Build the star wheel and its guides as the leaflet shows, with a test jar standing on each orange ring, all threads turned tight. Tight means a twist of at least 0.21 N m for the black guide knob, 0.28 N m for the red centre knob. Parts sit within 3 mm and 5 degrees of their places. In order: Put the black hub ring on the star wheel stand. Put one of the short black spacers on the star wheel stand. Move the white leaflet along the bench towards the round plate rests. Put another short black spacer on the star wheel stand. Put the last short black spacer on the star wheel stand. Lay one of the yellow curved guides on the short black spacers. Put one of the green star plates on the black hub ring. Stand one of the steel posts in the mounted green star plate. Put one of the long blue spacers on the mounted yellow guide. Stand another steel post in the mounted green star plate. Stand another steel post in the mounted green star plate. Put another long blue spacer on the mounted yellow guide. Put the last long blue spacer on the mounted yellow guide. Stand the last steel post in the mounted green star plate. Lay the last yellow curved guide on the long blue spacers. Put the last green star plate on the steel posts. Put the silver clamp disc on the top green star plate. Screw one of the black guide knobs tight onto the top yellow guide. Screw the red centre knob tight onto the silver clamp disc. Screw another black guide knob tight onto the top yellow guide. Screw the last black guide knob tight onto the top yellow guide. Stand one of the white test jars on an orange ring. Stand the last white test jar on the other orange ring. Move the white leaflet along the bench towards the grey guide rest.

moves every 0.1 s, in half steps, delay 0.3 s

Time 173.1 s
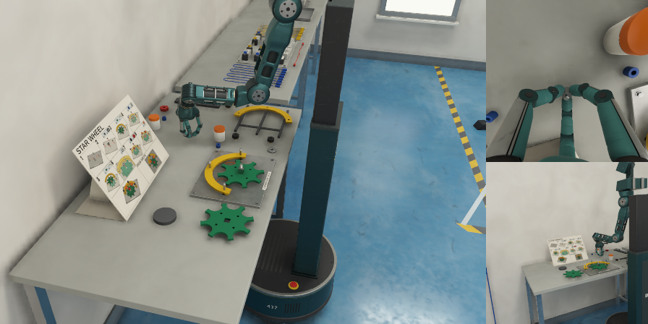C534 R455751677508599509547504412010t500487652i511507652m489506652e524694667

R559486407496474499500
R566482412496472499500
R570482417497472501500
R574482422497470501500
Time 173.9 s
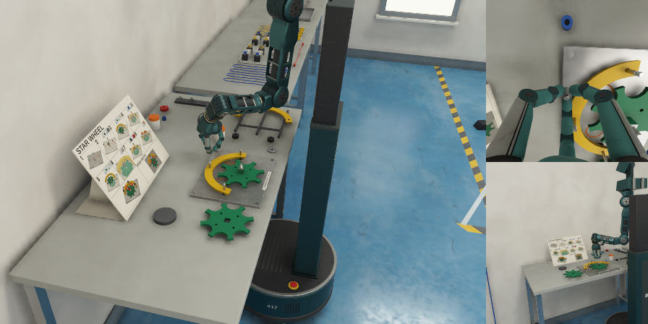C534 R481745639503600510577504437010t500487652i511507652m489506652e541696666

R598478455491466499500
R598482457491468499500
R592498460491472499500
R579516464491476499500
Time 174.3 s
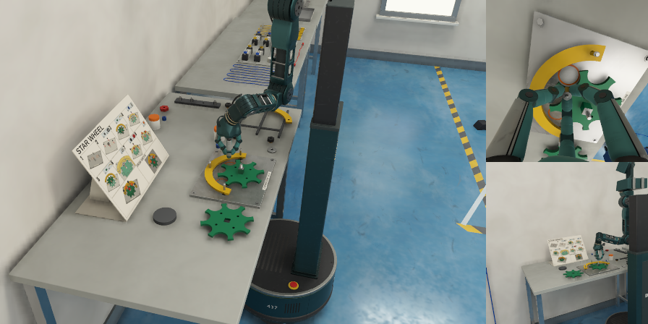C534 R500741627500600505590502457010t500487652i511507652m489506652e546696672

R549536477494486498500
R518544491
R503532499
R500512500
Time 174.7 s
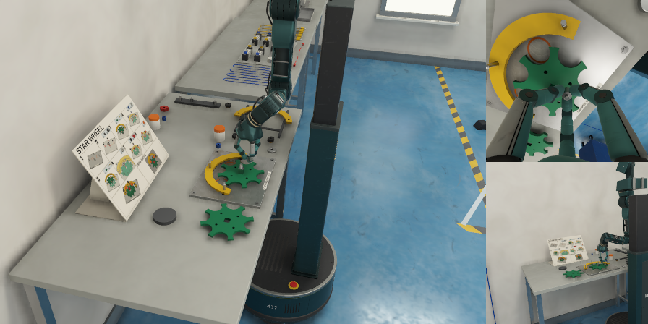C534 R518741619499600500597501475010t500487652i511507652m489506652e547696678

hold
hold
R498506499
R498512499
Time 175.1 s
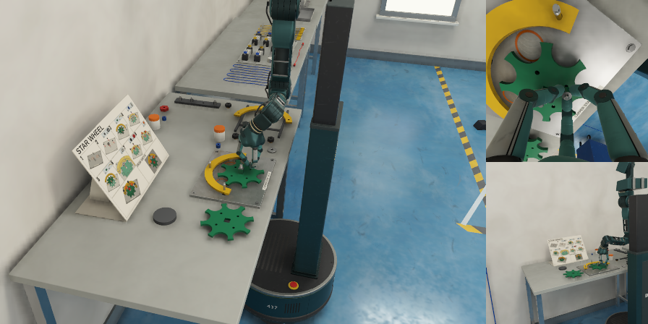C534 R519747619500600499597500476010t500487652i511507652m489506652e547696680

R498512499
R498510499
R500508500
R500506500
R500504500
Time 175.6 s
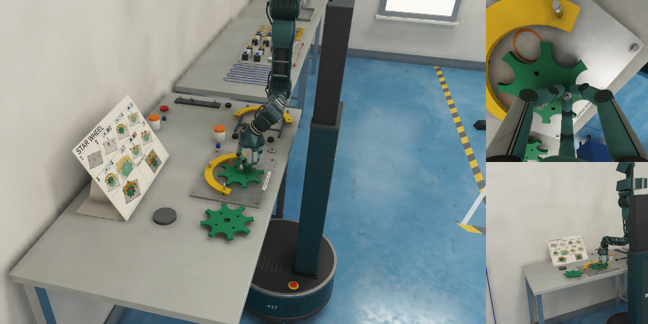C534 R518749618500600499597500476010t500487652i511507652m489506652e547696679

hold
hold
hold
Rt500508496i489493494m511494494
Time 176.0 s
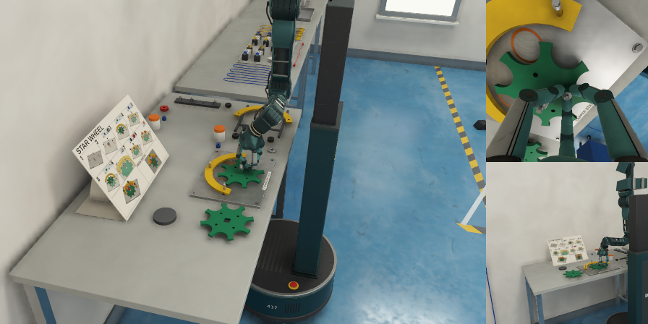C534 R518750618500600499597500476010t500487652i511507652m489506652e547696679

Rt500499500i499500500m501500500
Ri501500500m499500500
Rt500499500i501501500m499501500
Rt500499499i501501499m499501499
Rt500498499i502501499m498501499
Rt500491500i508504500m492505500
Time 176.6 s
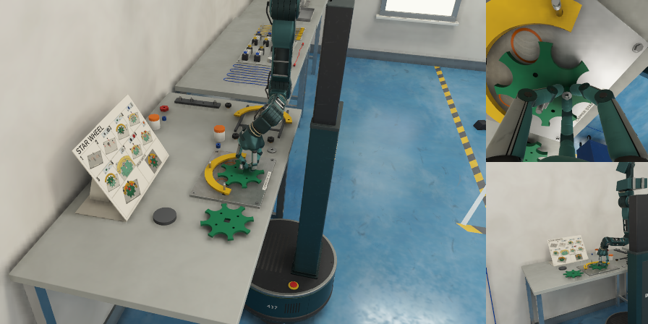C534 R518750618500600499597500476013t500485652i513508653m487507653e547696679

Rt500486501i512507500m487507500
Rt500486501i513508501m486508501
Ri509505500
Rt500496500m495503500
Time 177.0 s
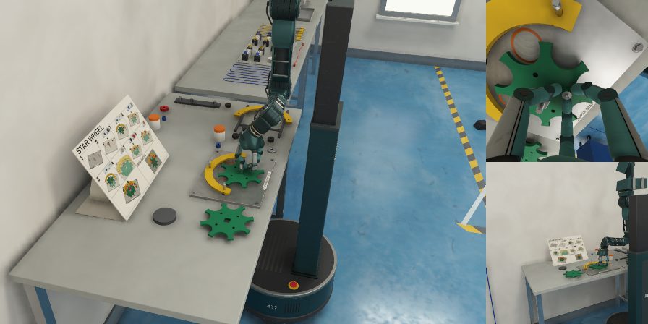C534 R518750618500600499597500476024t500479652i517510652m483510652e547696679

hold
hold
hold
hold
hold
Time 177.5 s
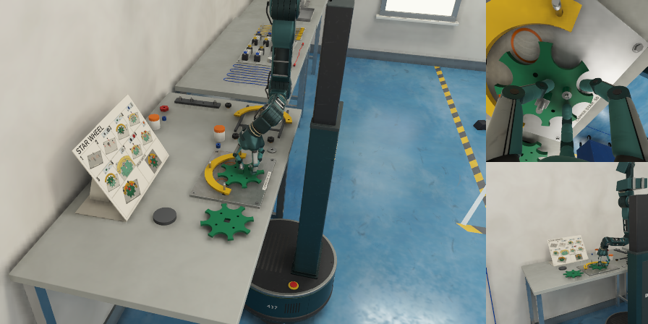C534 R518750618500600499597500476049t500467652i528516652m471517652e547696679

R500484500
R500460500
R481442497500502500500
R447436493500510500500
R415450498500516500500
R396472515502518501500
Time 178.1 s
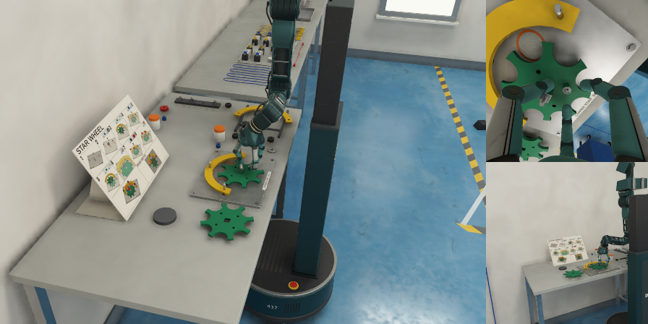C534 R518745618500600499597500476049t500467652i528516652m471517652e547696679

R392494531502518501500
R393506544502516501500
R397514554501516503500
R401516559502516504500
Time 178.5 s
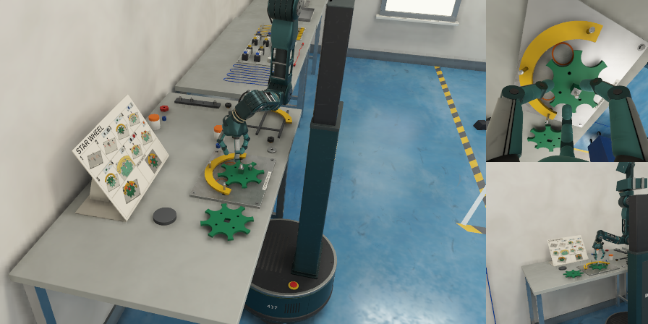C534 R500736620500600499594500465049t500467652i528516652m471517652e546696671

R403518563503516502500
R403518565502516501500
R405516566502516501500
R407512570502514501500
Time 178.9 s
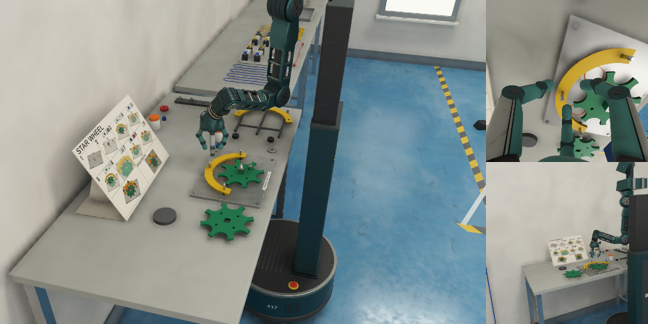C534 R479739631500600500589500454049t500467652i528516652m471517652e542696667

R409510574502514501500
R413508576500514500500
R414506578500514500500
R415504580499514502500
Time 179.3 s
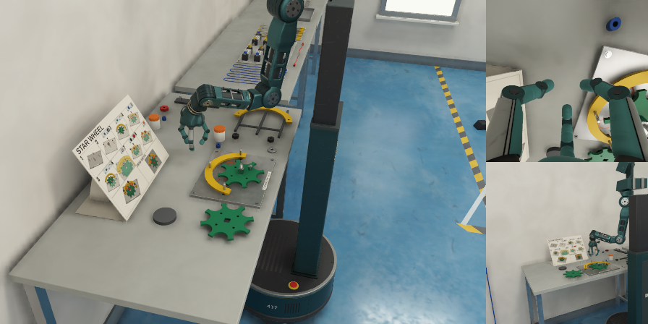C534 R459741645500600501584500445049t500467652i528516652m471517652e534696664

R420502584501514503500
R427500584499512502500
R438498574499510502500
R454496561500508500500
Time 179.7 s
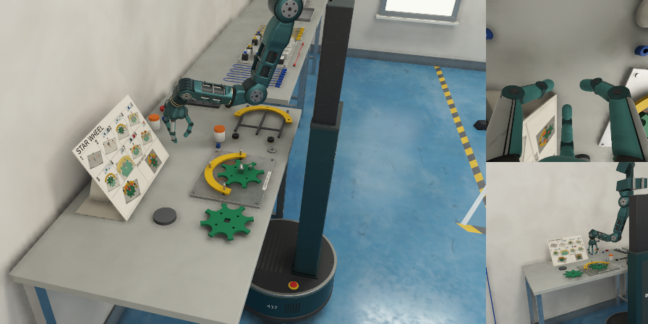C534 R441742662501600500577499437049t500467652i528516652m471517652e520693664

R472496539
hold
R499500502
hold
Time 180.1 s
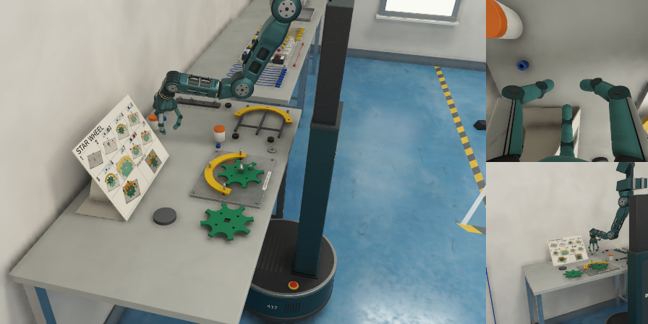C534 R429742677501600499573498431049t500467652i528516652m471517652e508688668

hold
B504500500
B517500501
R497500501 B532500502
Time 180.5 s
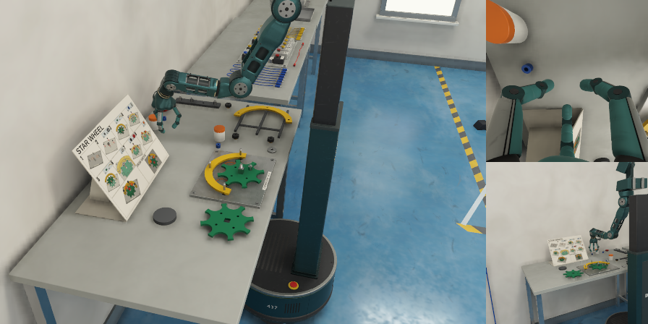C534 R429742678501600499573499431049t500467652i528516652m471517652e507687668

B541500503
B539500504
B527500503
hold
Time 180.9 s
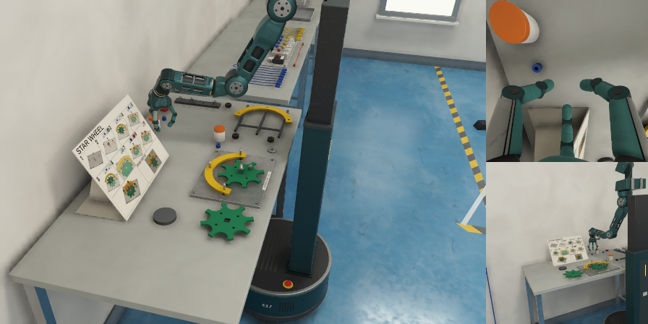C534 R421741679500600500573500432049t500467652i528516652m471517652e501688670

R517490497501502503500
hold
hold
hold
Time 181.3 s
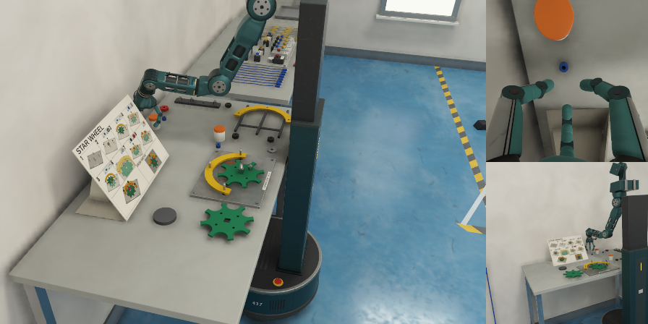C534 R409743681502600499573498432049t500467652i528516652m471517652e489687672

hold
hold
hold
hold
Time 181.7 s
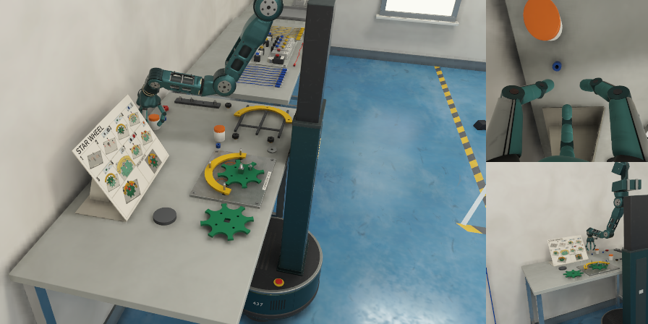C534 R412742681500600500573499431049t500467652i528516652m471517652e490688672

hold
R491502525500502500500
R479508546500504500500
R483524544502504501500
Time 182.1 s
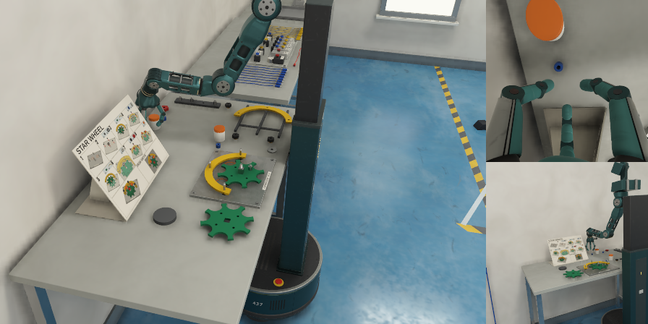C534 R412741681500600500573499431049t500467652i528516652m471517652e490688672

R495538526
R503528509500502500500
hold
hold
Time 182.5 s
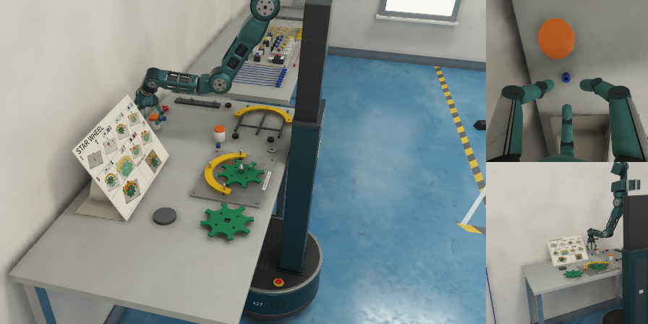C534 R409745688500600500571500430049t500467652i528516652m471517652e487686674

hold
hold
R499500502
R499508502t500505500i496498500m504498500
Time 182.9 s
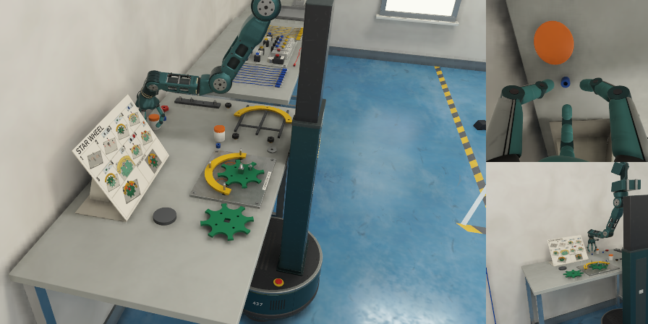C534 R409747689500600500571500429049t500467652i528516652m471517652e487686675

R499526502
R498536499t500505500i496498500m504498500
R498536499t500505500i496498500m504498500
R497530501t500505500i496498500m504498500
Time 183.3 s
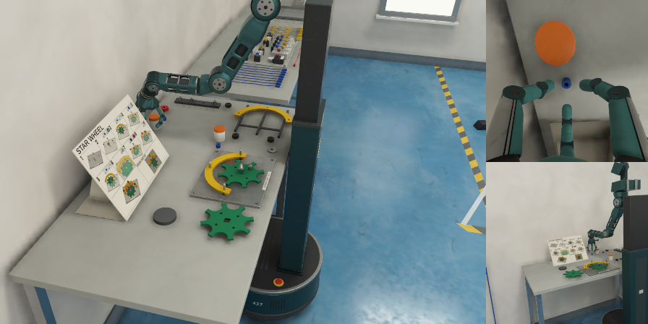C534 R409749689500600500571500429045t500470652i527516652m473516652e487686675

R500528500t500505500i496498500m504498500
R502520501t500505500i496498500m504498500
Rt500505500i496498500m504498500
R500502500t500505500i496498500m504498500
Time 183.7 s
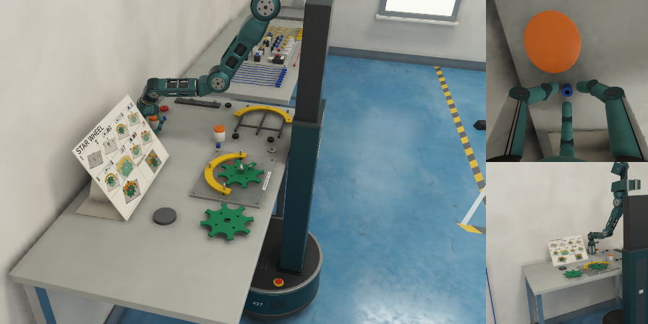C534 R408756689501600500571499429034t500476652i522513652m477513652e486685675

Rt500505500i496498500m504498500
Rt500505500i496498500m504498500
Rt500505500i496498500m504498500
Rt500505500i496498500m504498500
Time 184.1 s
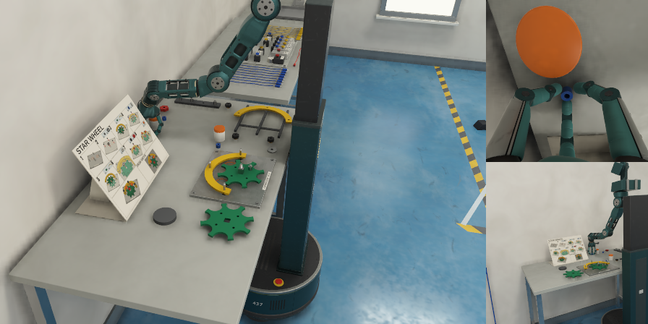C534 R409758689500600500571500429023t500482652i518510652m482511652e485685675

Rt500501500i499499500m501499500
Rt500505497i493496496m507496496
Rt500510494i487493492m513492492
Rt500513493i484491490m517490490
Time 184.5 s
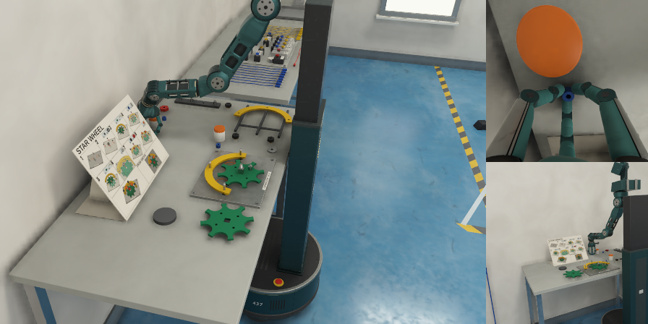C534 R408758689500600500571500429016t500487653i515509653m484509653e485685675

hold
Rt500511494i486492492
hold
hold
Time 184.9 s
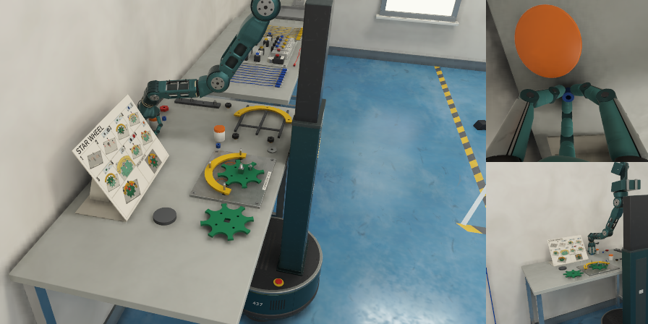C534 R409758689500600500571500429013t500488652i513508651m485509652e485685675

R497498501
hold
hold
hold
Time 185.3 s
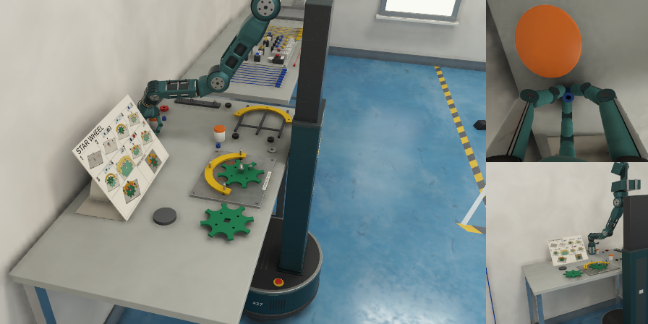C534 R409758689500600500571500429013t500488652i513508651m485509652e485685675

R500478500
R500456500
R504444498
R514444490500498500500
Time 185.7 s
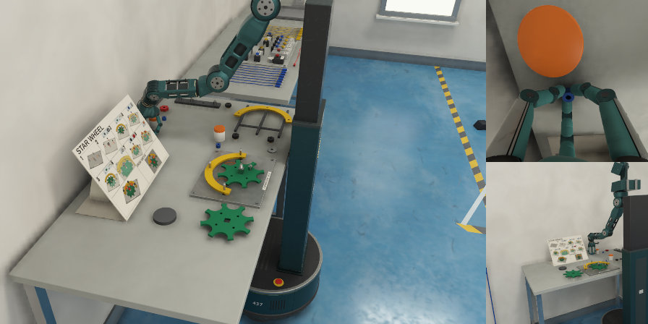C534 R408758689501600500571499429013t500488652i513508651m485509652e485685675

R534450470500492500500
R556458448501486498500
R574468432501484498500
R582474425500482500500
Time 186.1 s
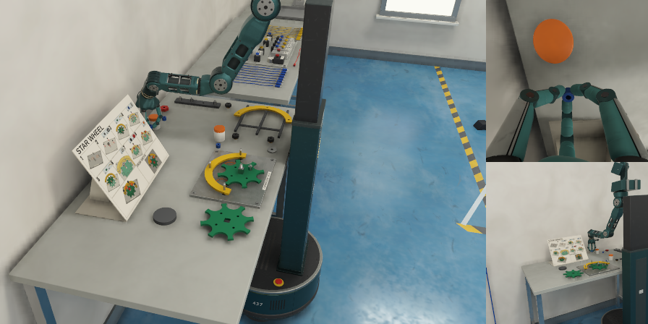C534 R410746687500600500572500430013t500488652i513508651m485509652e488687674

R584482421500482500500
R582486420501482498500
R581488419501480498500
R582490417499480497500
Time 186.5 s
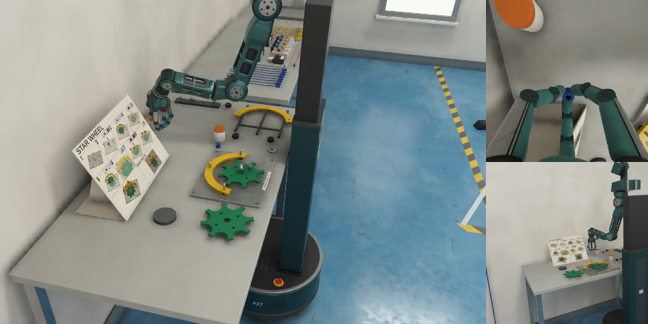C534 R425739673499600501579501439013t500488652i513508651m485509652e502693671

R582492417499480497500
R581492415498480499500i486493492
R583492416498480499500i486493492
R582492417498480499500i486493493m517490490
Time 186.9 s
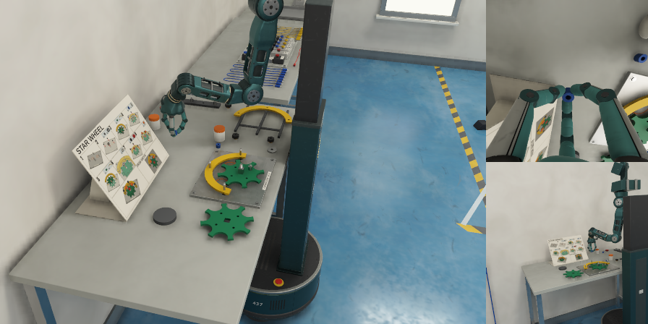C534 R443737656500600502587501451013t500488652i513508651m485509652e516696670

R582496417498478499500i486493493
R582498417498478499500i486493493
R579506421498480499500i486493492
R573516426497482498500i486493492
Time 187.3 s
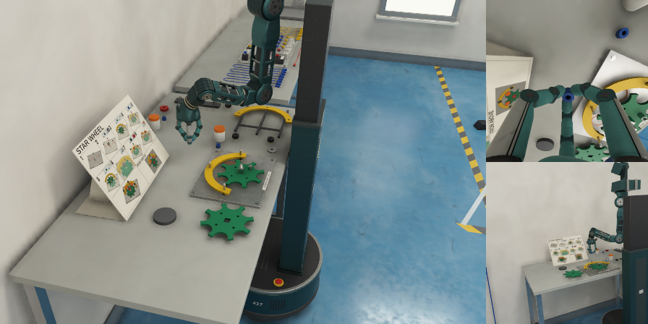C534 R460735639499600501593501464013t500488652i513508651m485509652e525696672

R554528447498486496500i486493492
R531536468499492497500i486494492
R512526486498496499500i486494492
Ri486494493
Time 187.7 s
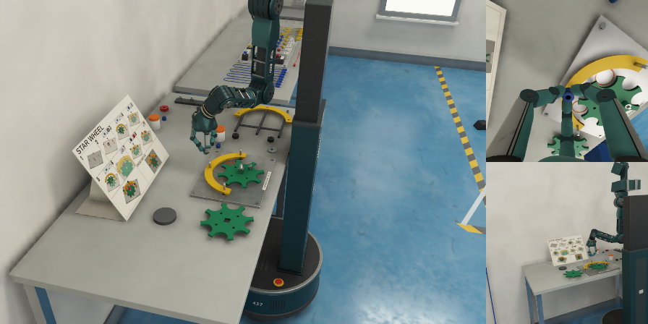C534 R476736623499600500598501478013t500488652i513508651m485509652e527697673

R500502500i486494493
Ri486494493
R500502500i486494493
R498508499i486494493
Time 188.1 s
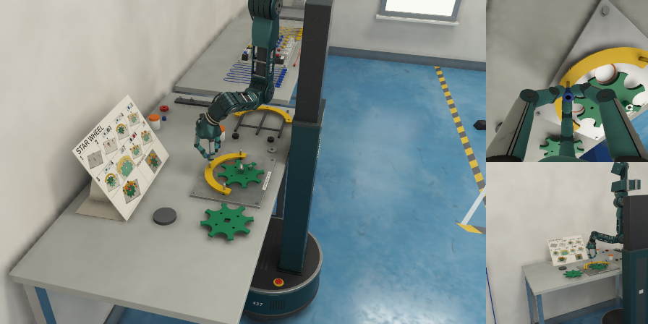C534 R478740621500600500598500481013t500488652i513508651m485509652e528697674

R498516499i486494493
R498518499i486494493
R500518500i486494493
R500526500i486494492m516490490
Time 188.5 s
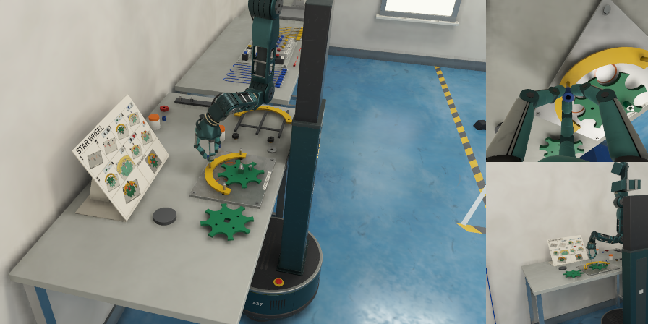C534 R478742621500600500598500481013t500488652i513508651m485509652e528697674

R500536500i485494492m516490490
R499530502i486494493
R499520502i486494493
R499512502i486494493
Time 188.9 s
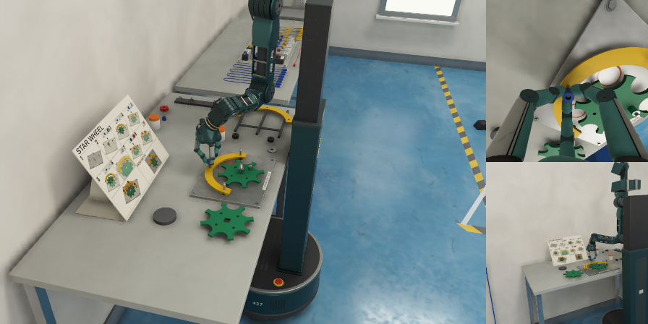C534 R478747621500600500598500481013t500488652i513508651m485508652e528697674

Ri486494493
Ri485494493
Ri485494493
Rt500508496i489496495m513492493
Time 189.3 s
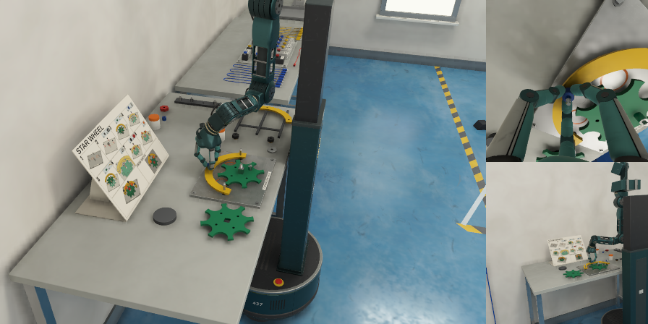C534 R478751621500600500598500481013t500488651i513508651m485509652e528697675

Rt500503499i496499498m504497498
Rt500499500i501500500m499500500
R500500500t500499500i501501500
Rt500498500i501501500m499501500
Rt500498500i502501500m498501500
Rt500492500i505503500m495503500
Rt500487500i511506500m489507500
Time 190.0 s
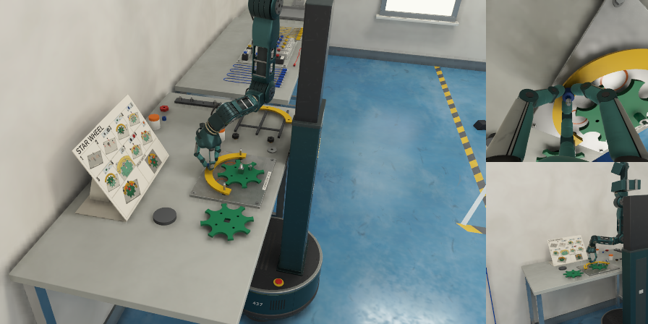C534 R478751621500600500598500480016t500486652i515509652m484510652e528697675

Rt500488500m487507500
Rm488507500
hold
Ri502501501
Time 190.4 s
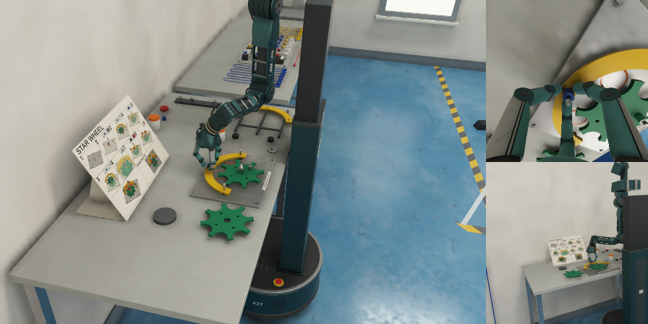C534 R478751621500600500598500480029t500479652i519511652m479512652e528697675

Ri502501501m500500501
Rm504498501
Ri502501501m506497501
Rt500499501m506496500
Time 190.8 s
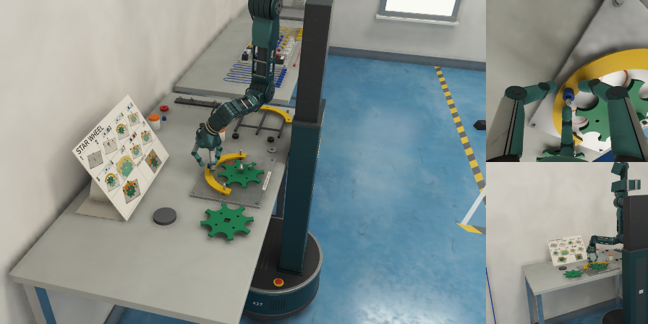C534 R478751621500600500598500481047t500472652i526515652m468519652e528697675

Rm505497500
hold
R499496502m502499500
R499476502
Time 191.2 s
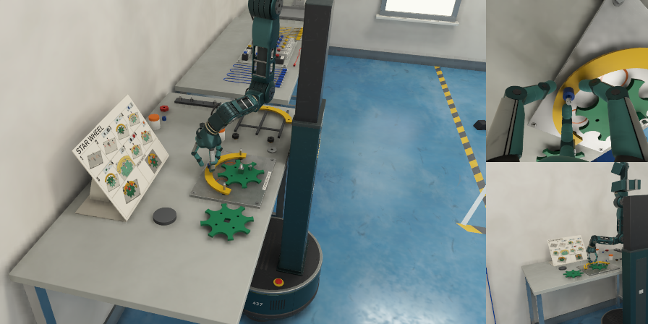C534 R478750620500600500598500481044t500471653i527515653m473516653e528697674

R497452505i499500500
R487438527500504500500i498499500
R475438555501510498500m499500500
R464458582501514498500
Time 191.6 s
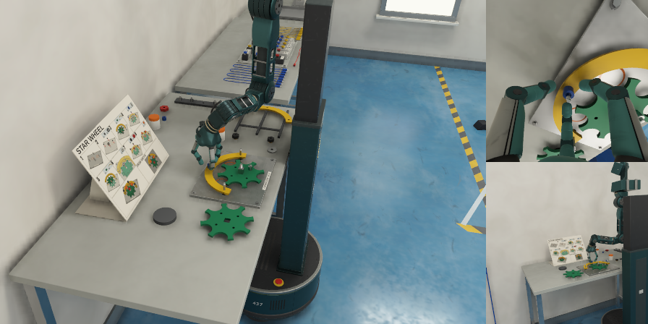C534 R478747621500600500598500481043t500470653i527516653m475514653e528697674

R459478598501518498500
R457492604501518498500
R457496604503518499500
R457500604504518501500
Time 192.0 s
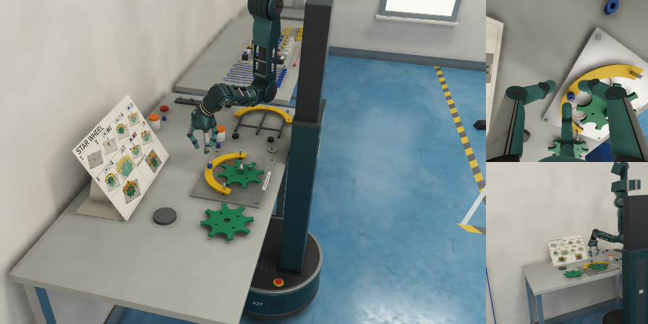C534 R472737634501600500596499473042t500470653i526515653m475515653e530696676

R459502605504518501500
R460502606503518499500
R459502608503518499500
R459502608503518502500
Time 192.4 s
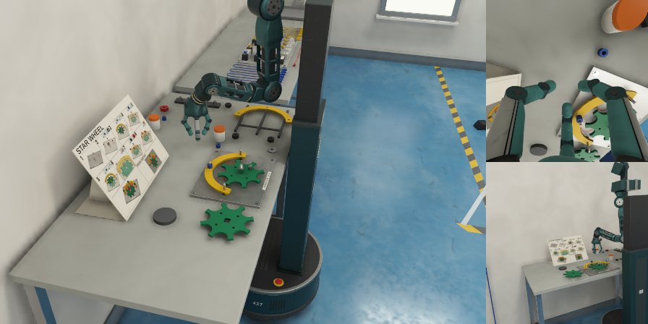C534 R463736655502600500592498461042t500470653i525515653m475515653e535696678

R462504607503518502500
R462504607502518501500
R462502607502518501500
R464502608503516502500
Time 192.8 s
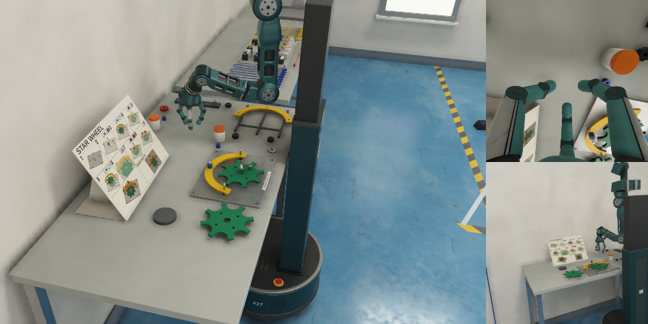C534 R455736678502600501586499449042t500470653i525515653m475515653e533696674

R467502608504516501500
R467502608502516501500
R468500609502516501500
R470500610502514501500
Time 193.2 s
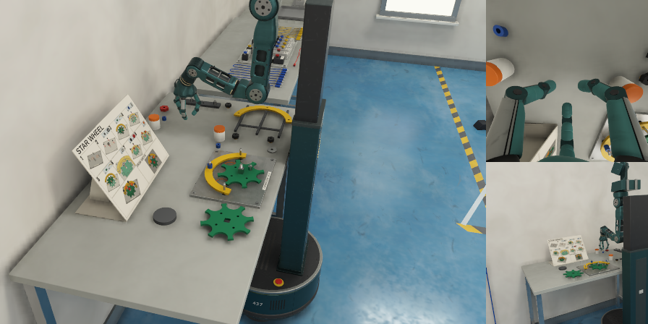C534 R448737701502600501579499439042t500470653i525515653m475515653e524696674

R471500608502514501500
R473500609502514501500
R473500609499514502500
R474500610499514502500
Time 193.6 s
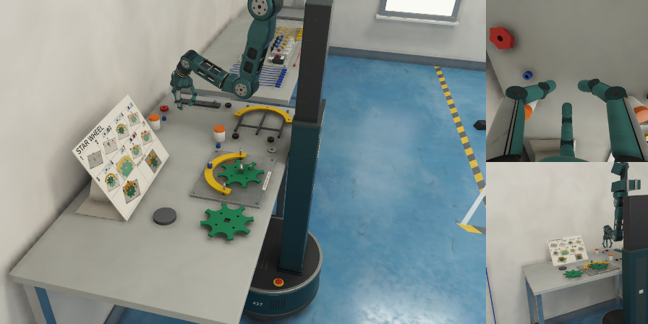C534 R442737724502600501572499430042t500470653i525515653m475515653e512695681

R477500610501514503500
R479502611502514501500
R478506608502514501500
R481514600501512503500
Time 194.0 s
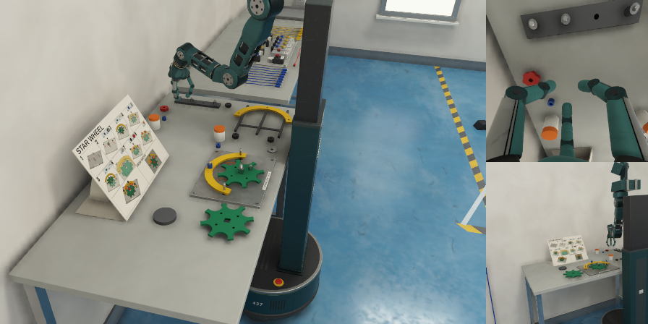C534 R436737747502600500564499423042t500470653i525515653m475515653e500690693

R485522584501510503500
R491528557
R496530528502504501500
R499520509
